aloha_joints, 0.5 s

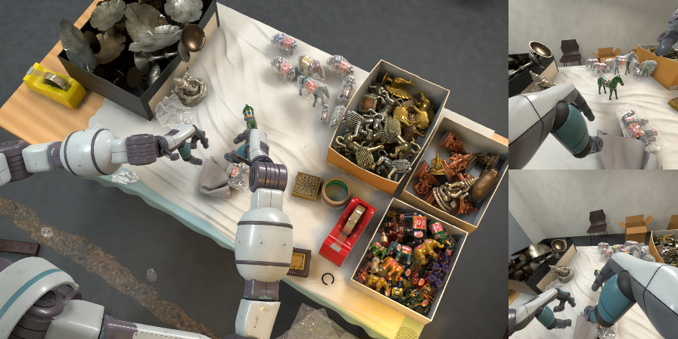R joints 55 60 -30 103 86 -57 35, 715 -278 247, -13 66 -74, 99 7 -11, 21, tips 21 29 153, 23 87 155, 9 54 93. L joints 60 17 -59 103 10 -76 86, 706 -144 88, 10 -43 -90, -97 -24 1, 22, tips 21 -28 153, 22 -88 155, 9 -54 93. Torso joints 480. Camera 199 -725 1680, 31 23 -92, 52 -86 -4
[1.052, 0.290, -1.022, 1.801, 0.173, -1.332, 1.504, 0.19, 0.021, -0.028, 0.153, 0.022, -0.088, 0.155, 0.009, -0.054, 0.093, 0.968, 1.040, -0.519, 1.804, 1.504, -0.987, 0.619, 0.17, 0.021, 0.029, 0.153, 0.023, 0.087, 0.155, 0.009, 0.054, 0.093, 0.480]

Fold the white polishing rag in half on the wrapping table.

[1.024, 0.258, -1.062, 1.717, 0.098, -1.298, 1.535, 0.19, 0.021, -0.028, 0.153, 0.022, -0.088, 0.154, 0.009, -0.055, 0.093, 0.873, 1.007, -0.469, 1.721, 1.674, -0.886, 0.376, 0.17, 0.021, 0.030, 0.153, 0.023, 0.086, 0.155, 0.009, 0.054, 0.093, 0.480]
